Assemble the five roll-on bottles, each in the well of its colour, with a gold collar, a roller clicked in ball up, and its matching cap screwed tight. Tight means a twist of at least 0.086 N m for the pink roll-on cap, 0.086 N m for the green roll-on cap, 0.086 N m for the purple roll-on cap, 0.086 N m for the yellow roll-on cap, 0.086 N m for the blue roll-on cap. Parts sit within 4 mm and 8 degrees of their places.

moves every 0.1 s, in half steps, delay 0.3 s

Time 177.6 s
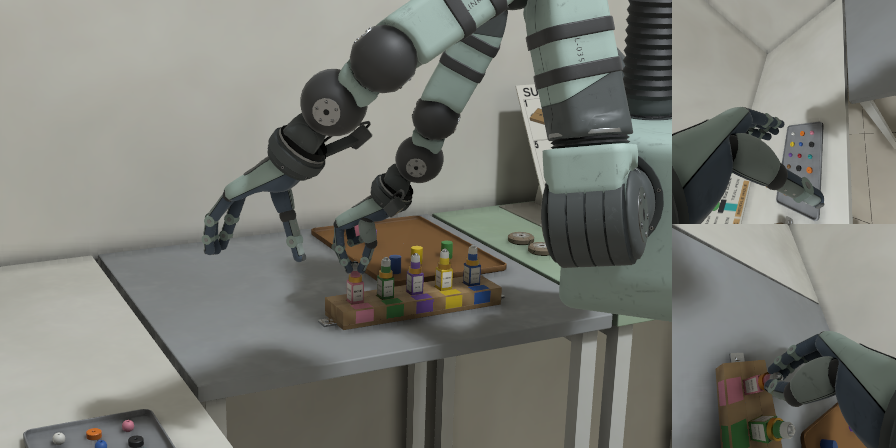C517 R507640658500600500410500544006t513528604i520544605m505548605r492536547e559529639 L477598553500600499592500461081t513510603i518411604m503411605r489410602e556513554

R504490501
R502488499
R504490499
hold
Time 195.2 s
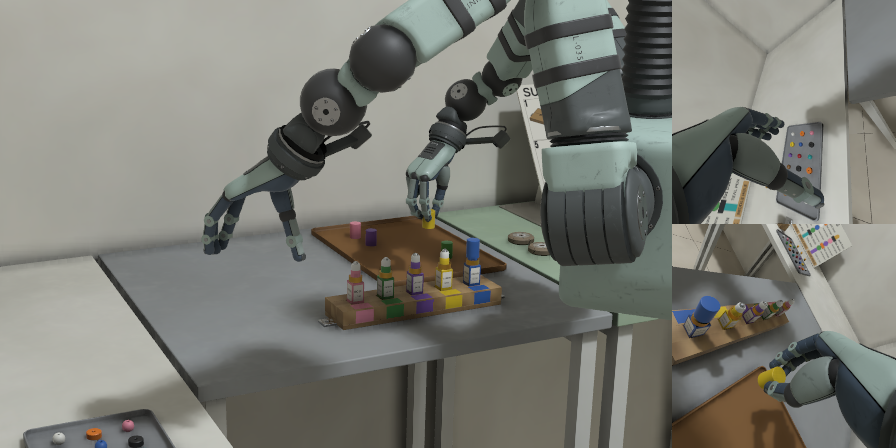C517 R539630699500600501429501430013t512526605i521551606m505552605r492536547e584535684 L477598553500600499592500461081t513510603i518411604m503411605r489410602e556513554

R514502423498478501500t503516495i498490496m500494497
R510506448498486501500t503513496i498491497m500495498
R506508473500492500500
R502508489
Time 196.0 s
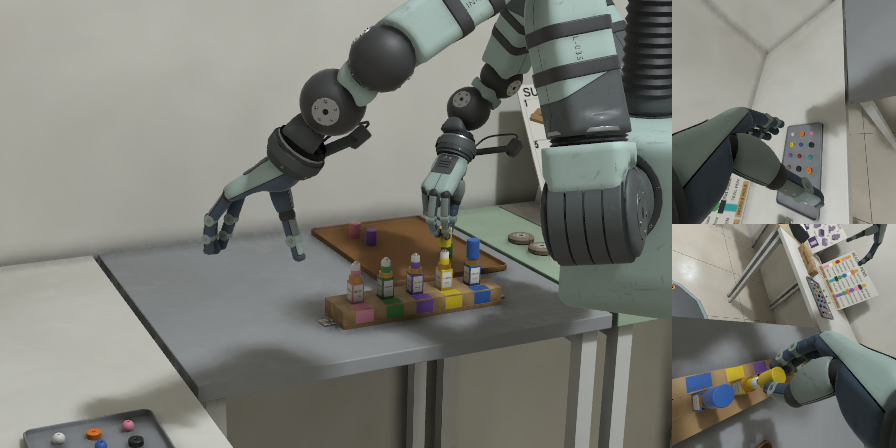C517 R543630673500600501448501414014t512525605i521551606m505552605r492536547e577526669 L477598553500600499592500461081t513510603i518411604m503411605r489410602e556513554

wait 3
R504502499
R504506499
R502510499
R502514499
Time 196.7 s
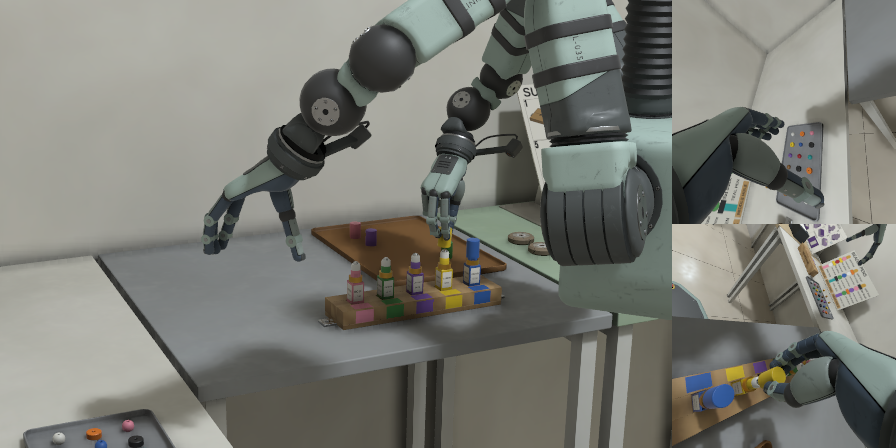C517 R543630673500600501448501414014t512525605i521551606m506553605r492536547e577526669 L477598553500600499592500461081t513510603i518411604m503411605r489410602e556513554

R502516499
R502516499
R500516500
R500514500
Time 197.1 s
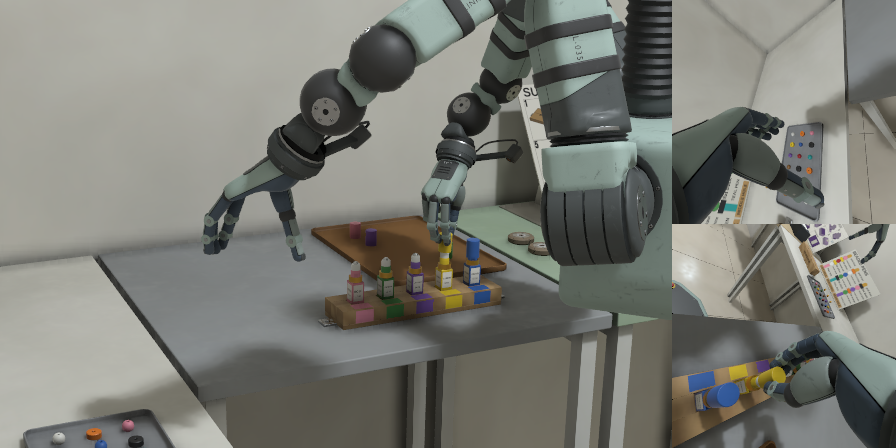C517 R543633674500600501448501414014t512525605i521551606m506553605r492536547e576528670 L477598553500600499592500461081t513510603i518411604m503411605r489410602e556513554

R500510500
R501508497500504500500
R501504497500520500500
R502502499500542500500t504515496i498490497m499495499
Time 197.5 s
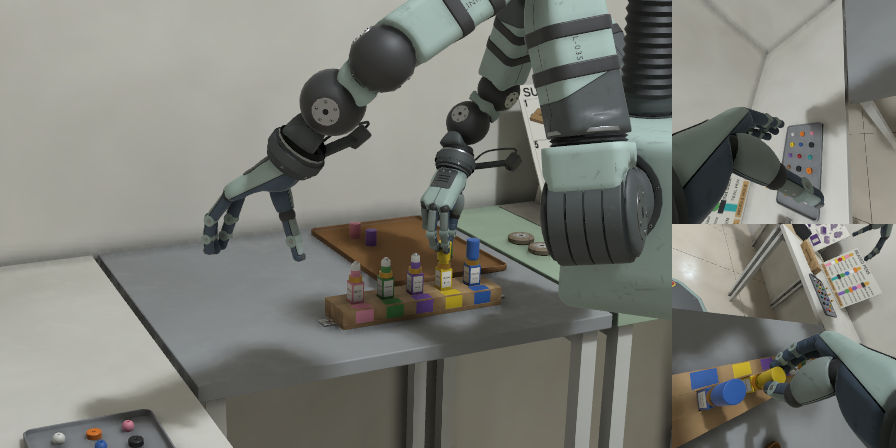C517 R543636674500600501448501414014t512525605i521551606m506553605r492536547e574530672 L477598553500600499592500461081t513510603i518411604m503411605r489410602e556513554

R502502499500564500500t504516495i498489496m499494498
R502502499500580500500t505518494i497488496m499493498
R502502499500574500500t504519494
R502502499500558500500
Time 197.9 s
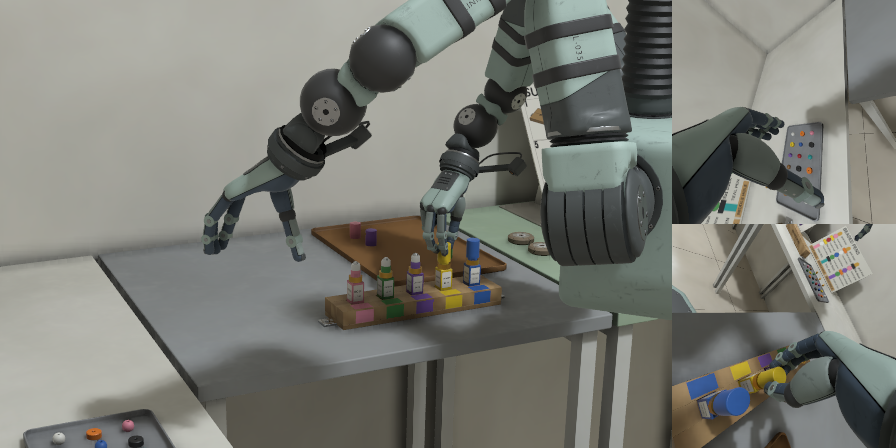C517 R543637674500600500432501427014t512525605i521551606m505553605r492536547e576529672 L477598553500600499592500461081t513510603i518411604m503411605r489410602e556513554

R503502501500534500500
hold
hold
hold
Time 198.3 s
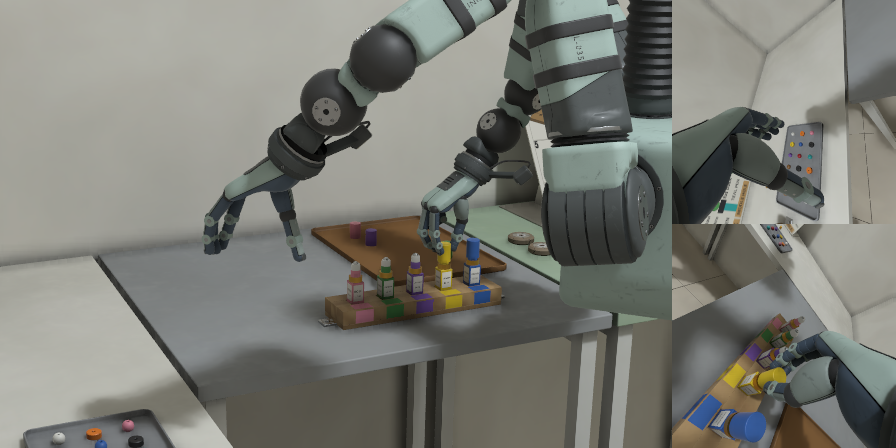C517 R543637673501600500406500466013t512525605i520550606m505552605r492536547e579526669 L477598553500600499592500461081t513510603i518411604m503411605r489410602e555513554

R502502499502502499500t502510498i499494498m500497499
R502502499502504499500t500499500i500499500m500499500
Ri500501500m500501500
hold
Rt501500500i500501500m500502500
